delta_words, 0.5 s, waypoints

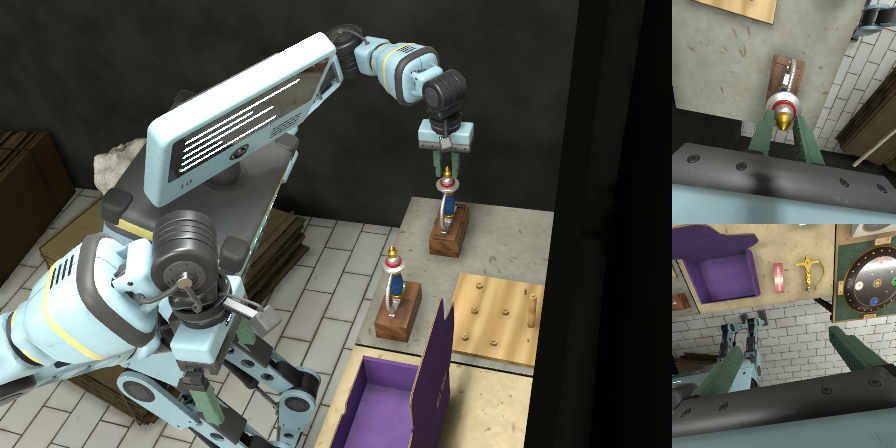R -226 698 541, 0 100 0, -23 0 -97, 110. L 120 983 1274, -1 100 0, -95 -1 33, 26. Base. Camera 1187, -9 65 75, 99 13 0

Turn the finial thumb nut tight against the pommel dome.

R right 0 L right 0 ccw 60 B500500500
